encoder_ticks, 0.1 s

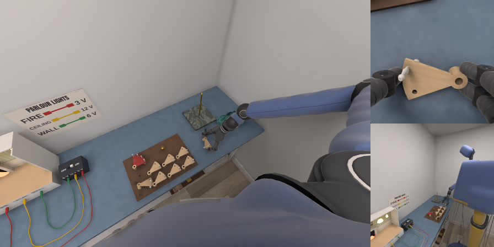R joints 62 64 -107 110 -32 -7 126, 554 -290 28, 9 45 -89, 100 -6 7, 77, tips 0 -51 176, 15 47 178, -15 50 178. Torso joints 929. Base. Head -14 54. Camera 126 -27 935, 56 -14 -81, -25 -97 0
2757,2778,831,3301,1682,1973,3481,77,0,-51,176,15,47,178,-15,50,178,929,0,0,2048,1884,2666

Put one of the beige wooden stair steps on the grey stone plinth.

2758,2780,832,3303,1681,1974,3482,62,0,-40,175,15,41,177,-15,40,177,929,0,0,2048,1885,2666
